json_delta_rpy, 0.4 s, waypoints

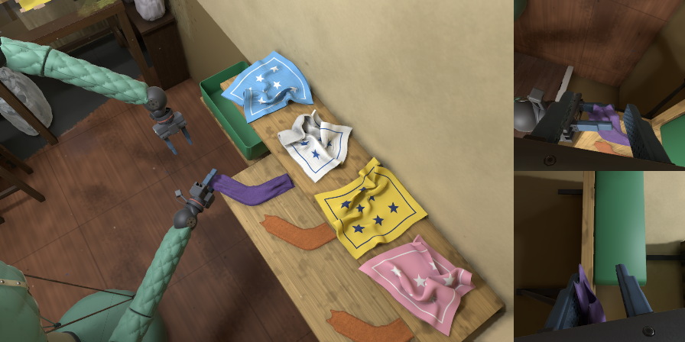R 807 179 793, 89 46 -1, -10 21 97, 38. L 753 324 861, 4 -53 -84, 100 9 -1, 58. Base. Camera 624 -423 2079, 23 37 -90, 83 -55 -2

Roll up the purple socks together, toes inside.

{"right": {"position": {"x": 2.6, "y": -1.4, "z": -6.5}, "rotation": {"roll": 1.6, "pitch": 0.6, "yaw": 0.0}, "grip": 0.17}, "left": {"position": {"x": 0.0, "y": 0.2, "z": 0.0}}, "base": {"forward": 0.0, "left": -0.1, "turn_left": 0.0}}
